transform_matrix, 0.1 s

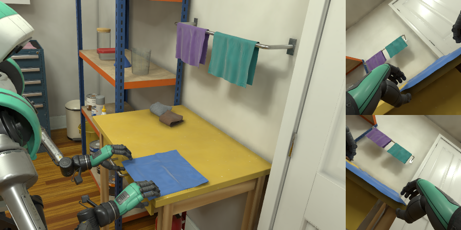R 454 -125 863, 85 13 -51, 50 8 86, 39, tips 15 20 124, 21 74 125, 4 74 125, -13 74 122, -28 76 109. L 457 104 864, 86 -11 -49, -49 7 -87, 38, tips 15 -20 125, 21 -73 125, 4 -73 126, -12 -74 122, -28 -76 109. Base. Camera 71 -887 1515, 47 80 -38, 87 -48 7
right matrix: -0.150 0.502 0.852 0.454 0.989 0.077 0.128 -0.125 -0.002 0.861 -0.508 0.863; gripper: 0.039; thumb: 0.015 0.020 0.124; index: 0.021 0.074 0.125; middle: 0.004 0.074 0.125; ring: -0.013 0.074 0.122; little: -0.028 0.076 0.109
left matrix: -0.134 -0.488 0.863 0.457 -0.991 0.069 -0.115 0.104 -0.003 -0.870 -0.493 0.864; gripper: 0.038; thumb: 0.015 -0.020 0.125; index: 0.021 -0.073 0.125; middle: 0.004 -0.073 0.126; ring: -0.012 -0.074 0.122; little: -0.028 -0.076 0.109
base: 0.000 0.000 0.000

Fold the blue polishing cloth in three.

right matrix: -0.149 0.502 0.852 0.457 0.989 0.078 0.128 -0.125 -0.002 0.862 -0.508 0.863; index: 0.021 0.073 0.126
left matrix: -0.133 -0.488 0.863 0.460 -0.991 0.068 -0.114 0.104 -0.003 -0.870 -0.493 0.865; thumb: 0.015 -0.021 0.125; index: 0.021 -0.073 0.126; little: -0.027 -0.076 0.110
